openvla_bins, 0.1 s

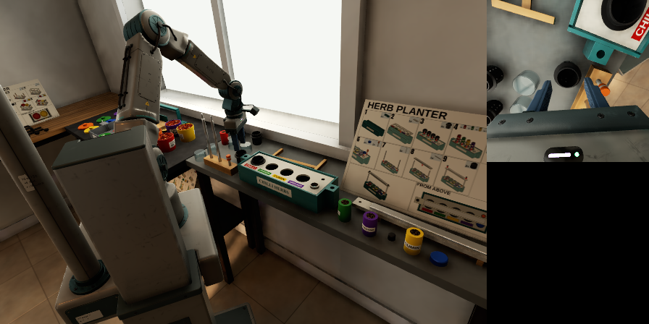R -15 -71 1193, 14 86 50, -35 51 -78, 54. Base. Camera 624, -14 -86 -50

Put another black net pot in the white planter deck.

128 130 129 128 128 128 124 128 128 128
